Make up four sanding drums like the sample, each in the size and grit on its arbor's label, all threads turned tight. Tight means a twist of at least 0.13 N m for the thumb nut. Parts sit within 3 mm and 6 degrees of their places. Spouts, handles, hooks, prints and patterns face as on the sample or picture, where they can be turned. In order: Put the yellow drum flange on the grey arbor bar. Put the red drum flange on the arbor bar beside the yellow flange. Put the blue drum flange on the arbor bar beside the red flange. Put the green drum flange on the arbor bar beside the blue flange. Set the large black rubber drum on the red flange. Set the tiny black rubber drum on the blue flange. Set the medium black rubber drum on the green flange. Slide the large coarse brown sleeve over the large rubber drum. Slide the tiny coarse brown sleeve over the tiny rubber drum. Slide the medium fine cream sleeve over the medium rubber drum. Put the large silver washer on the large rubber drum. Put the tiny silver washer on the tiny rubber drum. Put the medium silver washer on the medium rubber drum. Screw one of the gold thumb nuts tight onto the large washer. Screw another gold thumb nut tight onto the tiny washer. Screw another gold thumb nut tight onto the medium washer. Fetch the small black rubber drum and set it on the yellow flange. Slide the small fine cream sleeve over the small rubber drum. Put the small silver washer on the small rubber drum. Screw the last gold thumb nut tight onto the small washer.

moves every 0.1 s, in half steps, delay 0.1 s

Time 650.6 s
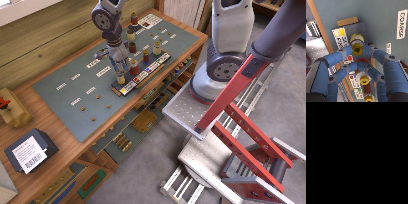C560 R465627367501600500441501580016t519485646i518517646m482505642r482495642e524492356

R503498494500536500500
R503498494500536500500
R502498496499536501500
R502498496499536501500
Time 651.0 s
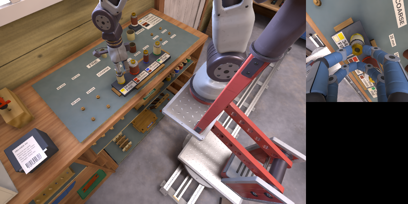C560 R466627366502600500464500593016t519485646i518517646m482505642r482495642e525491355

R500498494500536500500
R500498494500536500500
R500498494500536500500t499526487i501462478m500474484r500525484
R500498494500536500500
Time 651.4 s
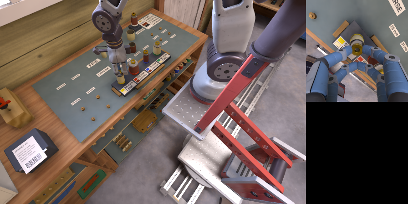C560 R466627365501600500490500600016t519485646i518516646m482505642r482495642e525491355

R500498494500536500500
R500498494500536500500
R500498494500536500500
R499498493500536500500
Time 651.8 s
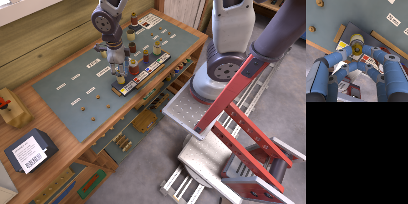C560 R466627364501600500517500599016t518485646i518516646m482505642r482495642e525491354

R499498493501536501500t501526487i501463479m500475485r500524485
R497498494501536501500
R499498496500536500500
R499498496500536500500
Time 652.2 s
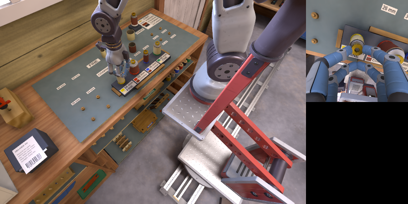C560 R466627362501600500545499589016t518485646i518517646m482505643r482495642e525491354

R496498496500536500500t500525488i501464480m500476485r500524486
R496498496500536500500
R496498496500536500500t500524488i501464480r500523486
R496498496501536501500i501465480m500477486
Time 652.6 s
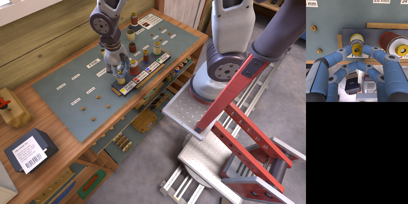C560 R465627362502600500565499576016t518485646i518517646m482505643r482495643e524492353

R496498496501536501500i501465481m500478486r500522486
R496498496500536500500i501465481r500522487
R494498497500536500500t500523488i501466481
R494498497500536500500
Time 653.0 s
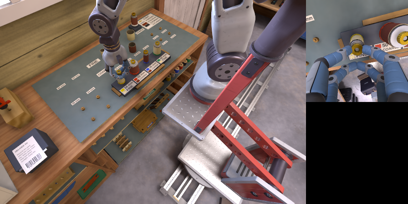C560 R464627361501600500583499556016t519485646i518517646m482505643r482495643e524492353

R496498498500536500500i501466481m500478487
R496498498500536500500i501465481
R496498498500536500500t500524488i501465480m500478486
R496498498500536500500i501465480
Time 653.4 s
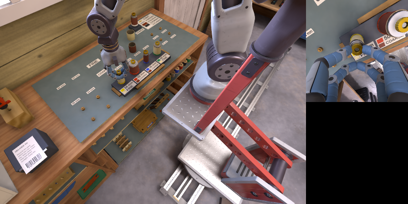C560 R463627360501600499596499529016t518485646i518516646m482505643r482495643e523492353

R494498500501536499500i501465480
R494498500503532500500i501465481
R497498500501520501500i501465480
R500498500500508500500i501465481
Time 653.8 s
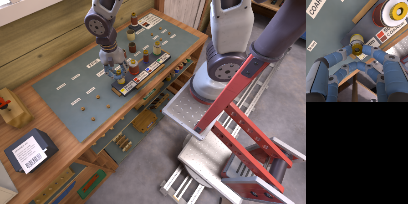C560 R462627360501600500600499508016t518485646i518517646m482505643r482495643e522492353

Ri502465481
Ri502465481
Ri502465481
Ri502465481
Rt500512495i501481492m500488494r500512494
Rt500501500i500499500m500499500r500501500
Rt500499500i500501500m500501500r500499500
hold
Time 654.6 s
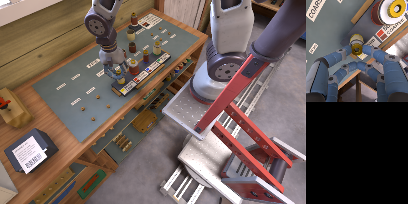C560 R462627360501600500600499504019t518483647i518518647m482506644r482493643e522492353

Rt500500499i500500499m500500499r500500499
Rt500500499i500501499m500500499r500500499
Rt500496499i500504499m500505500r500495500
Rt500494500i500506500m500511502r500490502
Ri500504500m500512503r500488503
Rt500499501i500501501m500510503r500490503
Rm500506502
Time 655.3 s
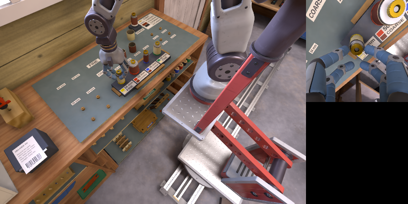C560 R462626360501600500600499504031t518477646i518523646m482515645r482485644e522492353

Rm500504501r500497501
Ri500499500
hold
Rr500499500
R503500500500474500500
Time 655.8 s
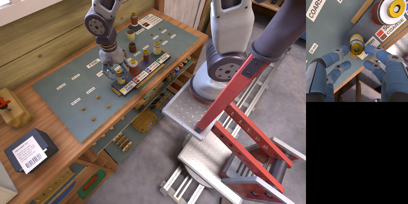C560 R462627360501600500600499504029t518478647i518523647m482522646r482479646e522492353

R511500501500428500500
R515500505499394501500
R517498509499382501500
R515500514500380500500
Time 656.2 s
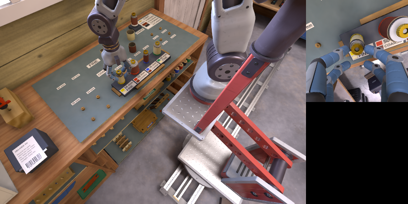C560 R464627361501600500583499556029t518478647i518523647m482522646r482478646e523492353

R512500513500380500500
R508500517500382500500
R503498519500382500500
R499500520500380500500
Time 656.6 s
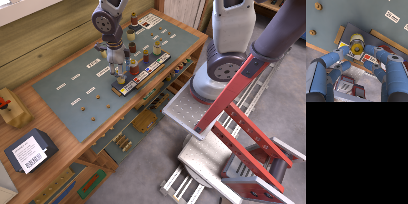C560 R466626364501600500510500599029t518478647i518523647m482522646r482478646e525491354

R495500518500380500500
R492500515500380500500
R488500514499380499500
R490500509499406499500
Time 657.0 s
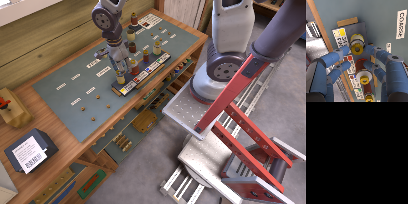C560 R465626368501600500430501572029t518478647i518523647m482522646r482478646e525491356

R494500505500454500500
hold
R500500500
R500500500500500500500
hold
R500500500
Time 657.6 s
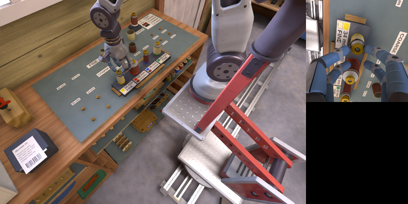C560 R464626369501600500411501546029t518478647i518523647m482522646r482478646e524492356

R501500499500504500500t500504500i500496500m500497500r500503500
R501500499500508500500t500506500i500493500m500493500r500506500
R501500499500512500500t500506500i500495500m500490500r500509500
R501500499500512500500t500506499i500499499m500495500r500504500
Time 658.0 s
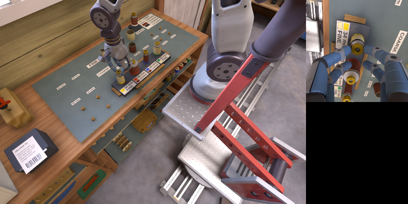C560 R464626368501600500413501550022t518482647i518520647m482518647r482481646e524492356

R501500499500512500500t500501499i500500499m500495500r500505500
R501500499500512500500t500506498i500490497m500494498r500506498
R501500499500518500500t500516493i500474490m500479490r500521490
R503500497500528500500t500526487i500463480m500468480r500532481
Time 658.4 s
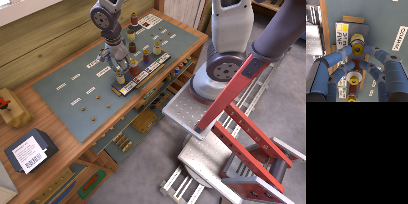C560 R465626368501600500418501558019t518484646i518519647m482510646r482489645e524492356

R504500496500536500500t500528485i500461477m500471480r500529481
R504500496500538500500t500527486i500462479m500474483r500526484
R504500496500536500500t500526487i500463480m500475485r500525485
R503498494500536500500t500525487i500464480m500476485r500524485
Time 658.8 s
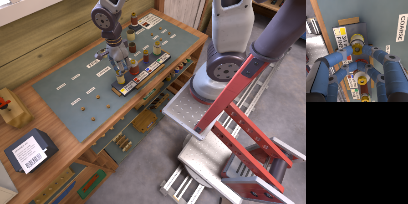C560 R465626367501600500436501576016t518485646i518517646m482505642r482495642e524492356

R503498494500538500500i500465481r500523486
R503500494500538500500t500524488m500477486
R503500494500536500500i500466482r500522487
R503498494500536500500
